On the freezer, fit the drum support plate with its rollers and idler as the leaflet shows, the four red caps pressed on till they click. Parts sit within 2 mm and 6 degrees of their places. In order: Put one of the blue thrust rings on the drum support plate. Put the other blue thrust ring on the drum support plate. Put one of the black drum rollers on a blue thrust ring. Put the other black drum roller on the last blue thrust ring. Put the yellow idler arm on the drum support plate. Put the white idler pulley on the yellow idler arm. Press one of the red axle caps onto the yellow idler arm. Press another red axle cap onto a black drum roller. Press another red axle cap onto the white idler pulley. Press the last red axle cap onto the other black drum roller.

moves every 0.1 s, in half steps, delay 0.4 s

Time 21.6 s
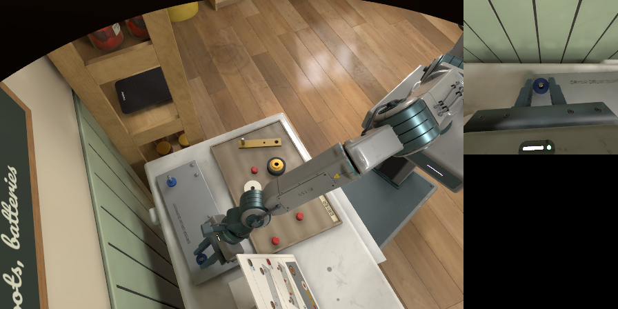C559 R463717294437571468454500589029e574636338

hold
hold
R503500501500500500515
hold
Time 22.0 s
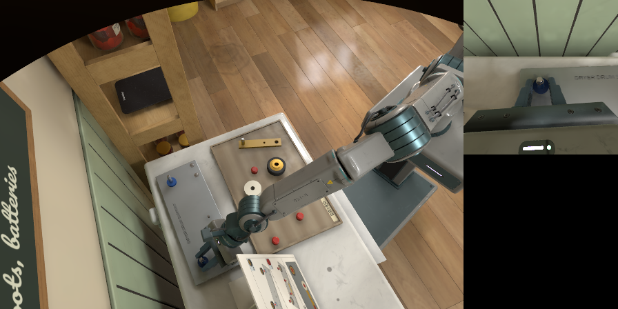C559 R463724294439573469454500589029e572640338

hold
hold
R502498499
R505486502
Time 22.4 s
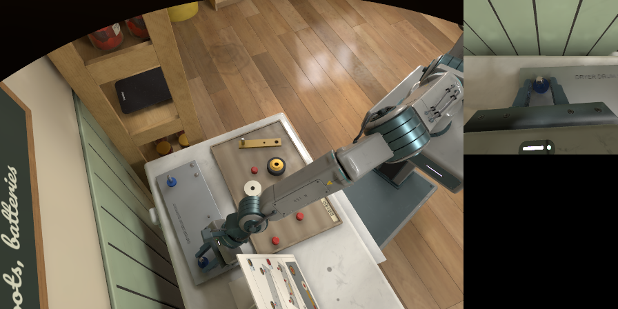C559 R463724294439573469454500589044e572640338

R510472507
R519456513
R532448523500502500504
R552452538498506501500
R568466553497510503512
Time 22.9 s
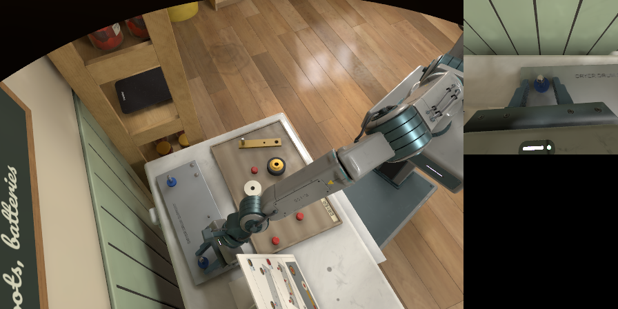C559 R463723295439573469454500589044e573639338

R575486563497512503500
R578498566500514504510e486422610
R580502565500514504500e494442593
R584504559498514505506e504456571
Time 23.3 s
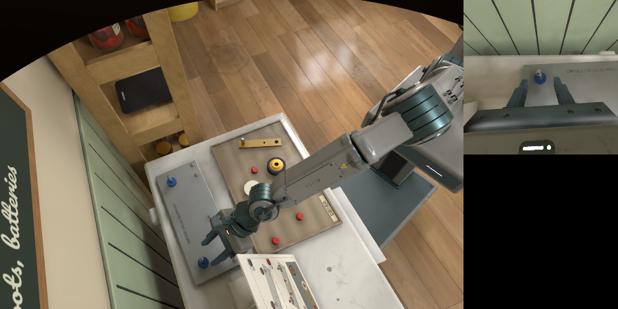C559 R473713301438572470457500590057e580619346

R582506559496514506500e512464551
R581508562496514506500
R581510562498514505500
R581508562499514507500
